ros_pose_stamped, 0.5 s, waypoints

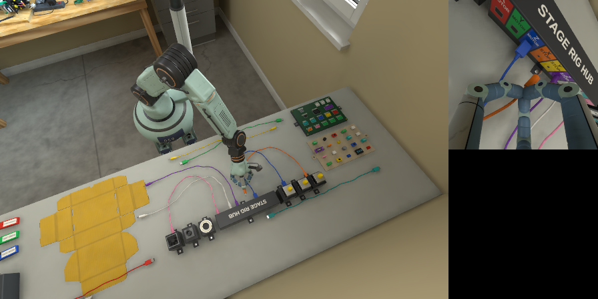R 498 240 55, 57 -5 -82, 19 -96 20, 0, tips 0 -8 133, 6 4 131, -7 6 133. Base. Camera 742 89 1019, -42 13 -90, 38 92 -4
pose: {position: {x: 0.4977, y: 0.2400, z: 0.0546}, orientation: {x: 0.946, y: 0.122, z: 0.293, w: 0.067}}
gripper: {position: 0.0000}
thumb: {thumb_x: 0.0000, thumb_y: -0.0076, thumb_z: 0.1329}
index: {index_x: 0.0061, index_y: 0.0037, index_z: 0.1305}
middle: {middle_x: -0.0069, middle_y: 0.0057, middle_z: 0.1333}
base: {forward: 0.0000, left: 0.0000, turn_left: 0.000}

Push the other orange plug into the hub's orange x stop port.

pose: {position: {x: 0.5133, y: 0.2402, z: 0.0401}, orientation: {x: 0.937, y: 0.176, z: 0.298, w: 0.042}}
gripper: {position: 0.0009}
thumb: {thumb_x: 0.0000, thumb_y: 0.0054, thumb_z: 0.1230}
index: {index_x: -0.0070, index_y: -0.0043, index_z: 0.1196}
middle: {middle_x: 0.0101, middle_y: -0.0053, middle_z: 0.1184}
